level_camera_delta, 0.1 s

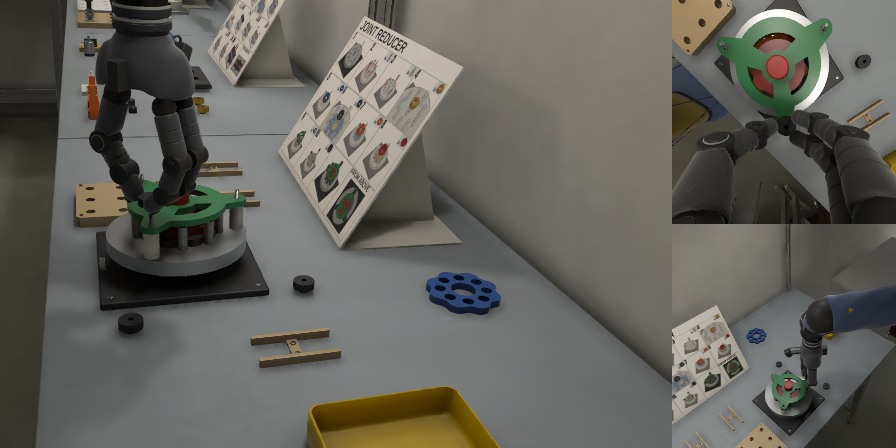R -191 313 759, 0 100 0, 91 0 -41, 16, tips 0 -20 176, 15 19 178, -15 18 178. Base. Camera 450, 3 41 91, 100 -8 0

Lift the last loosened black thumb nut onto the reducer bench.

R502497496500515500485t500508497i500494498m500495498 B500500500
